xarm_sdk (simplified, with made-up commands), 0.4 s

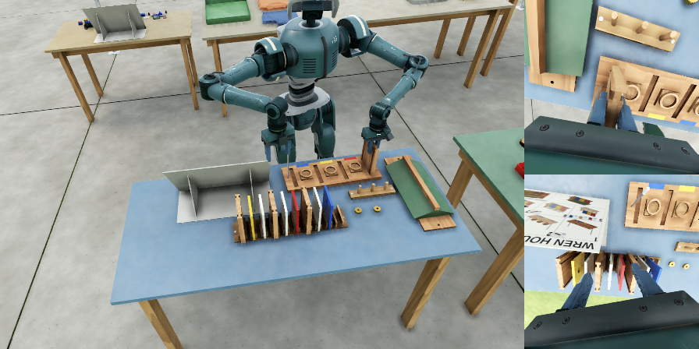R 429 -379 311, 0 0 -100, 1 100 0, 70. L 434 90 136, 1 0 -100, -30 -95 0, 18. Base. Camera 1344 -846 1203, -66 28 -69, 44 89 -5
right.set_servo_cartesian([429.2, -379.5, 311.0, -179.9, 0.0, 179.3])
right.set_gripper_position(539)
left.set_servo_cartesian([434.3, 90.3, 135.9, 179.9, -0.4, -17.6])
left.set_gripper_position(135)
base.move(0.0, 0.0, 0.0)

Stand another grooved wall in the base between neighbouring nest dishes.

right.set_servo_cartesian([429.1, -379.5, 311.0, -179.9, 0.0, 179.3])
left.set_servo_cartesian([434.3, 90.2, 135.9, 180.3, -0.1, -17.6])
left.set_gripper_position(228)
